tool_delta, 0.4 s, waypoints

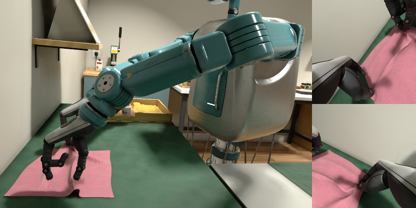R -228 292 670, 6 95 -30, -99 2 -12, 0, tips 16 41 125, 18 55 127, 7 45 63. L -181 290 481, 3 99 -17, 99 -1 12, 27, tips 15 -18 124, 15 -76 125, 6 -43 75. Base. Camera 1131, 2 22 97, 100 -9 0

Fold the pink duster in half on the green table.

R495504509t500512496i501486495m500500500 L500500500500500500501t500500500i500500500m500500500 B500500500
